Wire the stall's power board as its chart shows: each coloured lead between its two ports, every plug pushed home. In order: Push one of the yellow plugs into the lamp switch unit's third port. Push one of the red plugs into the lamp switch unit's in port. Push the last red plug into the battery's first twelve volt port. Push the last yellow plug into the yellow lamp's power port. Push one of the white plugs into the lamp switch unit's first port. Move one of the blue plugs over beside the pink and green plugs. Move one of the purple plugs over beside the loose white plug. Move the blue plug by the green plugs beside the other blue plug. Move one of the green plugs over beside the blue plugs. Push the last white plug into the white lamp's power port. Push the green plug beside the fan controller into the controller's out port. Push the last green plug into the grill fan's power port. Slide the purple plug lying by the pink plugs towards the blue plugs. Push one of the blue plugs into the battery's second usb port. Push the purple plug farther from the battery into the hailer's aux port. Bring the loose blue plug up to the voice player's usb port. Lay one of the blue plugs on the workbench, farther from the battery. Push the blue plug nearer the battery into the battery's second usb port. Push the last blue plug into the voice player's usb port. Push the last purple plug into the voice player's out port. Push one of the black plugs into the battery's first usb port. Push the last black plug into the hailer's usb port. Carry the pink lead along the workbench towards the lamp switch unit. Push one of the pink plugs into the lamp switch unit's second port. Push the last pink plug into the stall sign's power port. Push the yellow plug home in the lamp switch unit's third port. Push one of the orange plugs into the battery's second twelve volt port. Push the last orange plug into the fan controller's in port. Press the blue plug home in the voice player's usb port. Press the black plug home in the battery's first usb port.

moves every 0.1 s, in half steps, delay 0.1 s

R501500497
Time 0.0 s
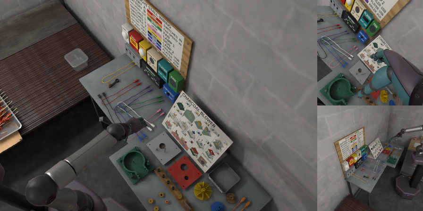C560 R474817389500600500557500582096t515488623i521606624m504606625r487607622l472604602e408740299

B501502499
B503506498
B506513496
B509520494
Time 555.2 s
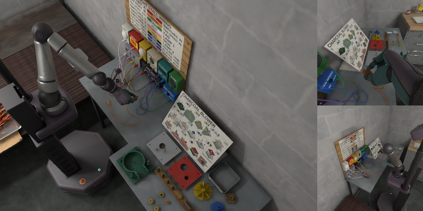C560 R472844454554577533550502414001t517535625i517556625m507545562r490543556l478542551e364753490

R476610551509486507500e543566567
R473612559511488511500e538552545
R470610564512490512500t502517494i502484493e534542534
R470604569512490512500t502520493i502481492e528538530
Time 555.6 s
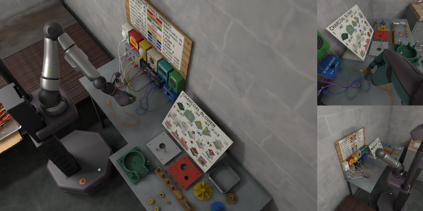C560 R468861463548577541556509418001t517535625i517556625m507545562r490543556l478542551e371766506

R471596571514490512500t503523491i504479490e524538527
R472586568514490514500t503525490i505477489e522532521
R473578565517492515500t502522491i504479491e525522509
R475570560520492518500t502525490i504477490e538500488
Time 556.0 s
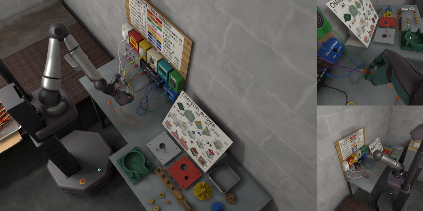C560 R464876474541577549559518422000t518535625i516556625m507545562r490543556l478542551e374773511

R480562556520494518500t502522492i504479491e542494480
R482552551t502524490i504476488e529504492
R484546546t502527489i504473487e507520512
R486538540503498503500t502524490i505476489e495530524
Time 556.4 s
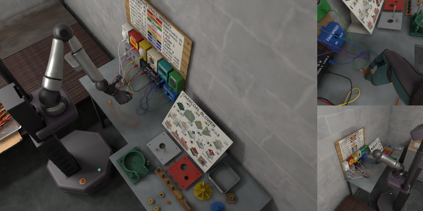C560 R460886484533575557560530426000t518535625i516556625m507545562r490543556l478542551e380774510

R490532532t501516495i503484494
R494524526t501513496i502487495
R498518520
R499512513
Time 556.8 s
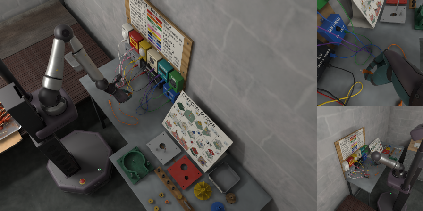C560 R459891489532575558560531426001t518535625i516556626m507545562r490543556l478542551e378778514

R501508508
hold
R500502500
hold
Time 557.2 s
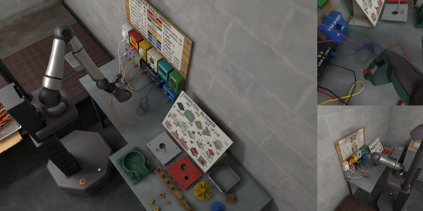C560 R459893491532575558560531426001t518535625i516556625m507545562r490543556l478542551e378780515

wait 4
R500498496
hold
hold
hold
R514502514
R530506531501498502500e530482479
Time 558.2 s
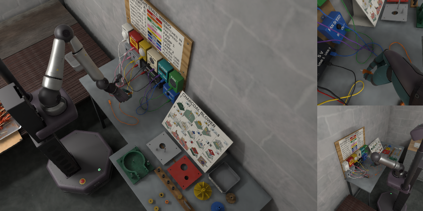C560 R459893491532575558560531426001t518535625i516556625m507545562r490543556l478542551e378780515

R547508552502498504500e543478469
R558510562500496506500e553478465
R561512568500496506500t500514495
R558512571500496506500
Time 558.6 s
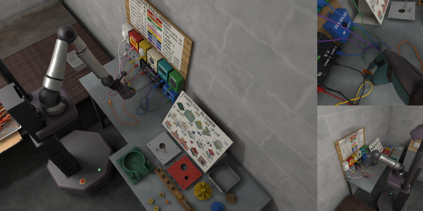C560 R466894499530575559560533427001t518535625i516556625m507545562r490543556l478542551e383778512

R551512570
R544512570
R535512570
R531514569
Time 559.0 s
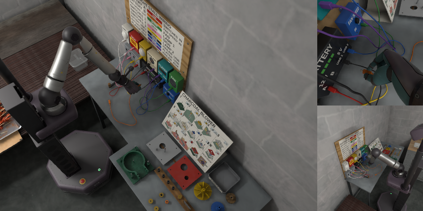C560 R474896511527576559561534428001t517535625i516556625m507545562r490543556l478542551e390777508

R529514564
R527514560
R527516554
R527516549
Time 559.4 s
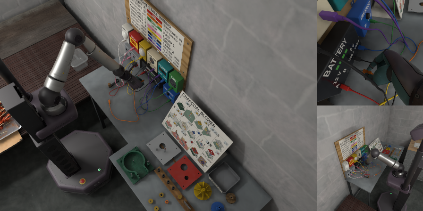C560 R479899521527576559561534428001t517535625i516556625m507545562r490543556l478542551e393780509

R527514543
R525510535
R518504523
hold
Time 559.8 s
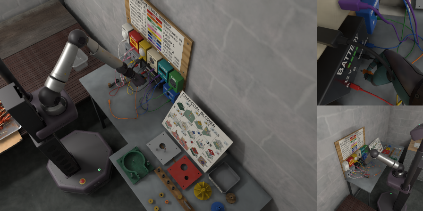C560 R483901528527576559561534428001t517535625i516556625m507545562r490543556l478542551e397783509

hold
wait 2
R503500501500502500500
R506500504501504502500
R507500506
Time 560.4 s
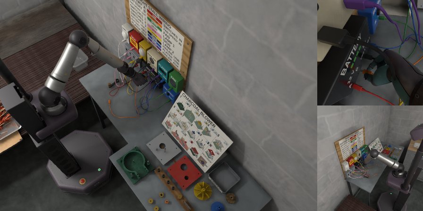C560 R484901529527576559560534428001t517535625i516556625m507545562r490543556l478542551e398784509

R509500505500504500500
R505498507500510500500
R505496507500516500500
R503496507500518500500t502515495i503485494
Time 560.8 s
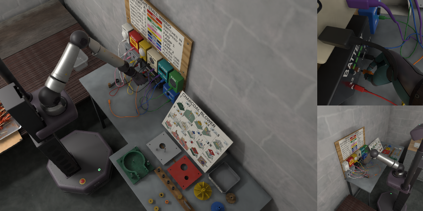C560 R485902530529576558558534426001t516535625i516556625m507545562r490543556l478542551e399785509

R503496507500518500500t502518494i503482492
R506496508t504520493i504479491
R506496508t504523491i504477489
Rt505526490i505475488
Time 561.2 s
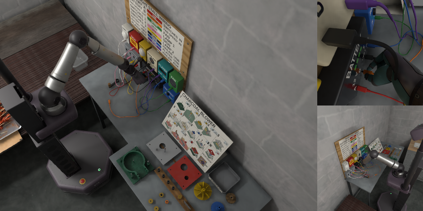C560 R485901531534577555551534421000t515535624i516556625m507545562r490543556l478542551e397786510

R505498507t506528488i506473486
R505498507502500499500i505472486
R504498505
hold
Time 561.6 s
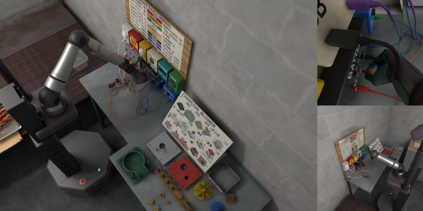C560 R486901531534577554550534420000t515536624i516556625m507545562r490543556l478542551e397786511

hold
R505498507502500499500t507531485i506469483
R506498508502502499500t508532485i507468482
R506498510
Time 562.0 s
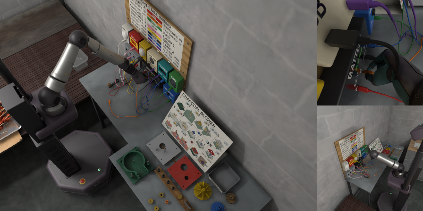C560 R486901531535577554550534420000t515536624i516556625m507545562r490543556l478542551e397786511

R507498512502504499500
R508498514
R509498516502504499500
R511498515
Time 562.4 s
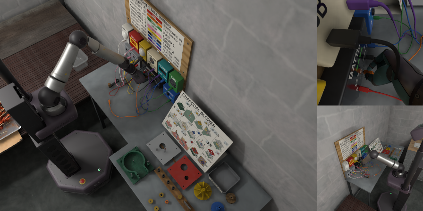C560 R486901531536577553548534419000t514536624i516556625m507545562r490543556l478542551e397787511

R511498517
hold
R507496512
hold
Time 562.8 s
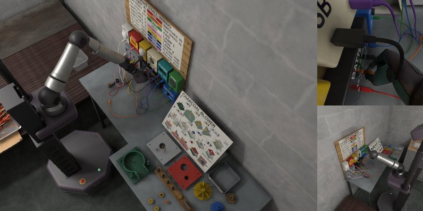C560 R487901532536577553547534418000t514537624i516557625m507545562r490543556l478542551e397787511

hold
R503498503502500499500t505517494i503483493
R501498497502498499500t501500500i500499500
R500500494503490497500t500498500i500502500
R499498492506482493500t500496500i499503500
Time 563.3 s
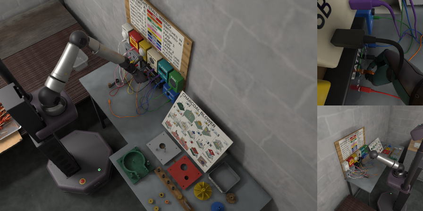C560 R487901532536576553547534419001t514535624i516559626m507545563r490543556l478542551e397787511

R490486480506482493500t501494500i500505499m500500502r500499502l500499501
R479470465t501494500i499506500m500497504r501496504l501497503
R464464444t501497500i500503500m500500505r500499505l501498505
R449470424m500498505r500499503
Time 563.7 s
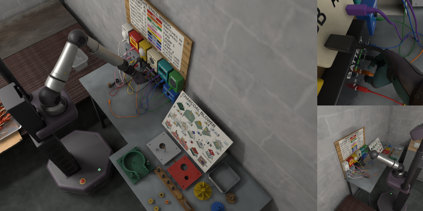C560 R485899530534574558555535424010t515529624i515564625m507543566r490541559l478539553e395785511

R440478403m500500507r500501504l500500502
R437482390500498500500l500500502
R436484383497492497500r500501503
R437486385496482495500m499501502r500500502l501500502
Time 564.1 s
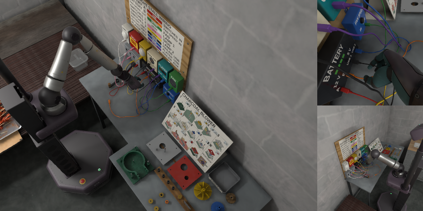C560 R476895515534574558556535424010t515529624i515564625m507543573r490541563l478539557e389779510

R441490401494472492500
R446492416491462489500r500499501l500500502
R449494428490458487500r500499501
R449496435489454485500r500499501l500500501e494546533
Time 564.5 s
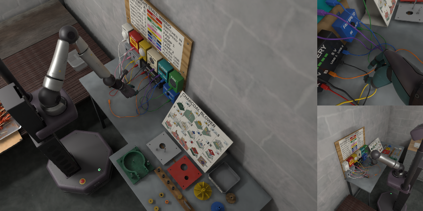C560 R467894500528575560568529433010t515529624i516564625m506544574r490541565l479539559e385779512

R450496436489454485500e502550532
R449496439490454487500e515554526
R448496443490454487500
R448500448493454488500
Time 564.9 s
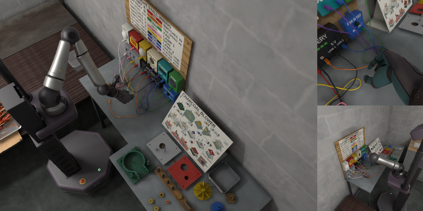C560 R459893491518577561585519450010t515529624i516564625m506544574r490540566l479539559e385786517

R446508458495456487500
R442512465497458488500e545570509
R440516475500460489500e546574507
R439520478501460491500e549576503
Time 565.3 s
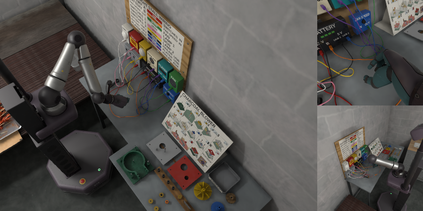C560 R450895484509578562595512471010t515529624i516564625m506544574r490540566l479539559e391795519

R438522480501460491500e551578498
R440522481501460491500e549580497
R438522482501458491500
R438522482501458491500
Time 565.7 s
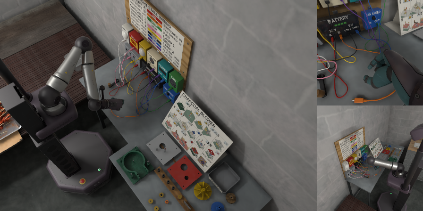C560 R440898482499578562599507492010t515529624i516564625m506544574r490540566l479539559e398807519

R438522482501458491500
R441522483501462491500
R448518485501466493500
R458514487502474495500e528552484
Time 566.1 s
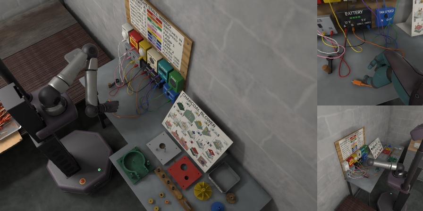C560 R430902479490579561599502514010t515529624i516564625m506544574r490540566l479539559e405820518

R475508491501482497500e521526487
R487504495
hold
hold
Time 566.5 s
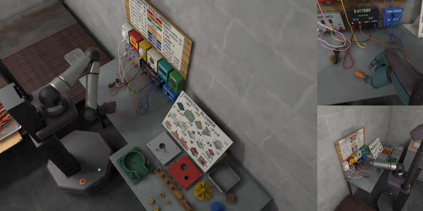C560 R426903478485579560597500524010t515529624i516564625m506544574r490540566l479539559e408826516

hold
R495508515
R492516532
R487528542
R488534538
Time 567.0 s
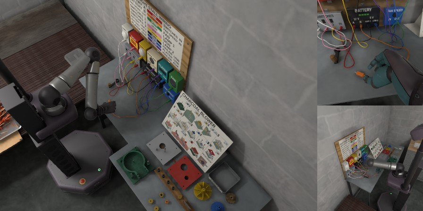C560 R425904480485579560597500524010t515529624i516564625m506544574r490540566l479539559e407825516

R490538528e483506511
R495536515500502500500e490514508
R496524506
hold
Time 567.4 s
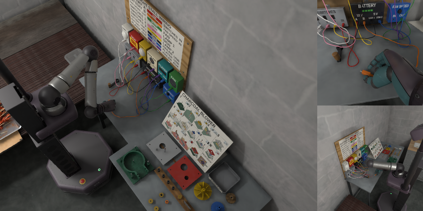C560 R424910485485579560597500524010t515529624i516564625m506544574r490540566l479539559e404825518

hold
Ri499500500
R500504500t499500500
hold
Rt499504500i500495500
hold
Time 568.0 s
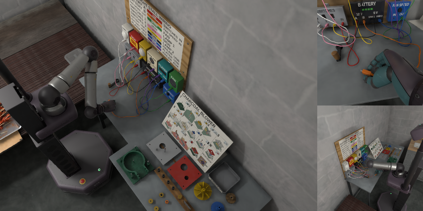C560 R424911486485579560597500524010t516529624i515564625m506544574r490540566l479539559e404826519

Rt499505500i500494500
Rt499505500i501493500
Ri501493499
Rt499505500i501491499
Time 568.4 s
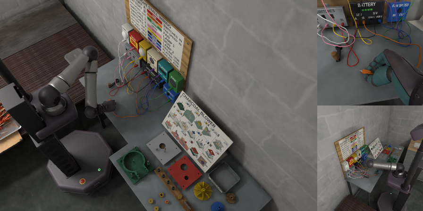C560 R424911486486579560597500523003t516534625i516560627m506544574r490540566l479539559e404826518

Rt499504499i500492498
Rt500513495i502483494m500500498r500500498l500500498
Rt501523490i504475488m500500497r500500497l501500497
Rt502526489i505474487m500500497r500500497
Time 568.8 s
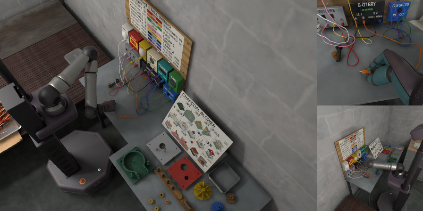C560 R424911486486579560597500523000t516535624i516556626m506544573r490540565l478539558e404826519

Rm501500497r500500497l501501497
R497504499t501524490m501500497r500500497
Rm500500497r500500497l500500498
Rm500500497r500500497l500500498
hold
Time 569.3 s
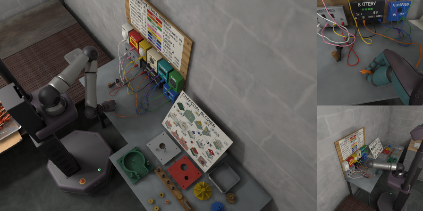C560 R424911486485579560597500523000t516536624i517556626m506544568r490540560l479540554e404826519

Rm500500497r500501498l500501498
R497500499
R501482502t502524490m500500497r499501498
R507460506
R519434505500508500500t502521492i504477490m500501498r500501499l500501499e474430511
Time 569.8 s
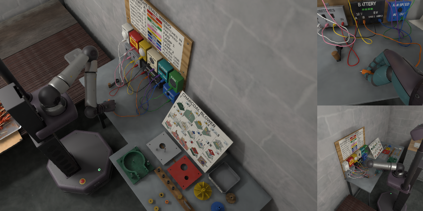C560 R424910486485579560597500523000t516536624i517556626m506544564r490541557l479541552e404825519

R534420503501518502500t501514495i502485494e468408507
R549416497500530504500t500511497i502488496r500501499l500501499e458392504
R560416494500538506500r499501499e452382498
R568420491500544506500t501512496
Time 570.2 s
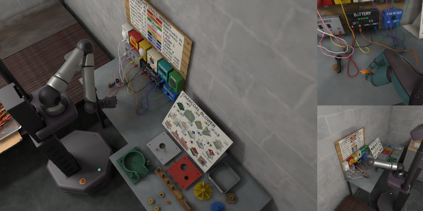C560 R430898487490579561599502514001t516535624i516557626m506545563r490542556l478542551e399813520

R572422490500548506500r500501500
R574430486500548506500
R576438484500548506500t502514495i503484494e442404481
R577448481500548506500t502516494i503482493e450422480
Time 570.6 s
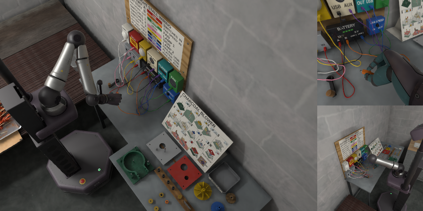C560 R441887485502578562599506489001t516535624i516557626m506545563r490543556l478542551e391794518

R578454479502548506500t502519493i504479491e457434481
R577458477502548506500t502521492i504477490e467440477
R577460477502548506500t503523490i505475488e472444475
R577462477502548506500t503525490i505474488e477446471
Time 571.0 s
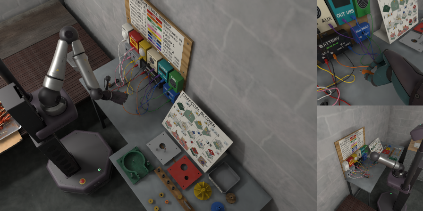C560 R454880482516578561593509464000t516536624i517557626m506545563r490543556l478542551e384782514

R580462478502548506500e484448468
R583468481502546506500e494454466
R588472487503544507500e508460462
R591482495502542506500e521468463
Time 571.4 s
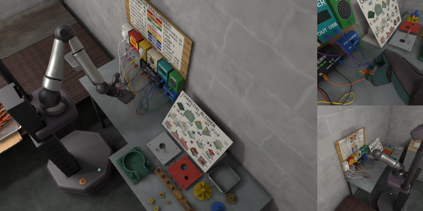C560 R467874479528578556581513442000t516536624i516557626m507545563r490543556l478542551e382774509

R593488500504538505500t502522491i504477490e533474460
R584492504503532503500t503524490i505474488
R569496504503524503500
R545496503t502518493i502481492
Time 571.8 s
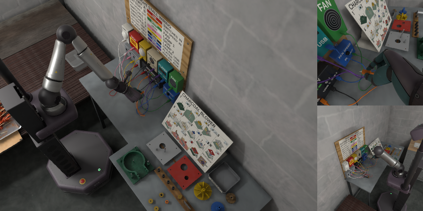C560 R482873479536578552567517428000t516536624i517557626m506545563r490543556l478542551e386769503

R524496501500508500500t502511496i502488495
hold
hold
hold
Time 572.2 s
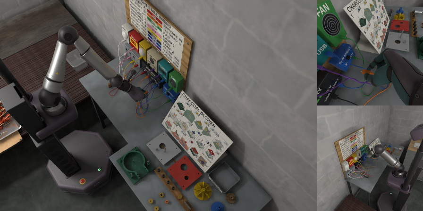C560 R486872480538578550563517425001t516535624i516557626m506545563r490543556l478542551e389768500

hold
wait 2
R497502497
hold
hold
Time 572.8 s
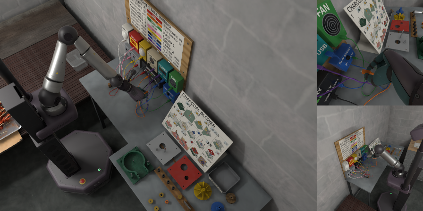C560 R486872480538578550563517425001t516535624i517557626m507545563r490543556l478542551e389768500

hold
R513510510
R526520522501502502500e527512497
R540530533e538518497
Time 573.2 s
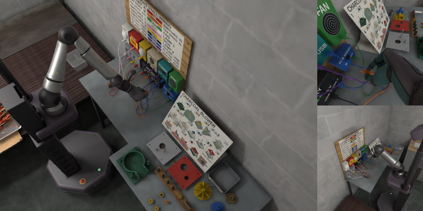C560 R487873481538578550563517425001t516535624i517557626m506545563r490543556l478542551e390768500

R546536537502504499500e541526500
R545542535e541538509
R543550530502504499500e540550518
R542554524500504500500
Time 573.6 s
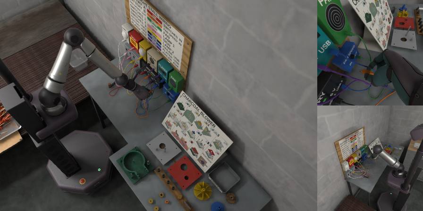C560 R494879486539577550562518424001t516535624i517557626m506545563r490543556l478542551e396772500

R541558515t500511497i502486496
R542558508
R542558502
R544556497
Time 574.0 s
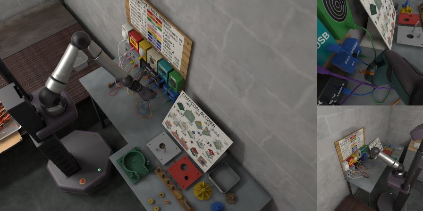C560 R501888489540578549561518423001t515534624i517556626m506545563r490543556l478542551e402781504

R543552495500502500500
R542548498
R540542503499504503500
R538536508499506503500
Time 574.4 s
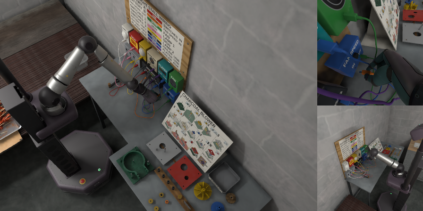C560 R508897489540578549560518422001t515534624i517556626m506545563r490543556l478542551e409789504

R535528511499506503500
R523520508
hold
hold
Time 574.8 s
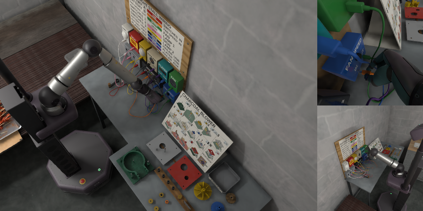C560 R513901491540579547558518420001t515534624i517556626m506545563r490543556l478542551e415793501

R502500499
hold
hold
R503498497500502500500
R506498498499504498500
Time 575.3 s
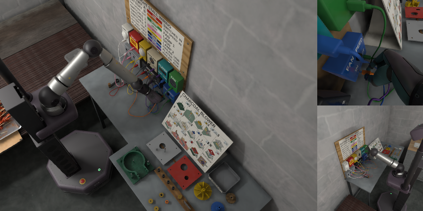C560 R513902491540579547558518420001t515534624i517556626m506545563r490543556l478542551e415793501

hold
R506498500
R505498502500502500500
R506498504
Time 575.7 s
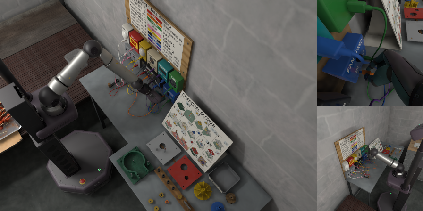C560 R514901491542579546557517419001t515534624i517556626m506545563r490543556l478542551e415794501

R505498507500504500500
R504500509500504500500t502515495i502485494
R502500510502506499500t502517495i502483493
R503500512t503520493i503480491
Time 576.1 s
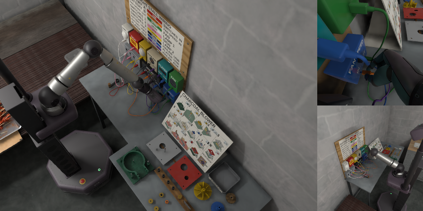C560 R515901491542579545555517418001t514534624i517556626m506545563r490543556l478542551e416794500

R505500511502504499500t503522492i503478490
R505500511t504524491i505475489
R505500511t505526489i505473487
hold
